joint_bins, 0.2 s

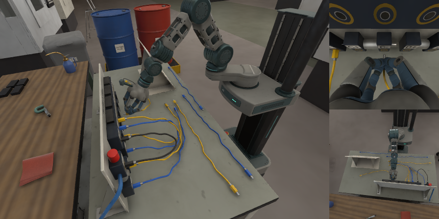R joints 26 -34 28 113 4 4 140, 722 -20 98, 58 2 -81, -55 -72 -41, 1, tips 0 -6 158, 10 0 159, 0 14 160, -14 0 160. Torso joints 584. Base. Camera 693 653 632, -18 -74 -65, -96 28 -6

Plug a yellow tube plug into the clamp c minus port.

128 128 129 128 128 127 128 0 128 128 128 128 128 128 128 128 128 128 128 128 128 128 128 128
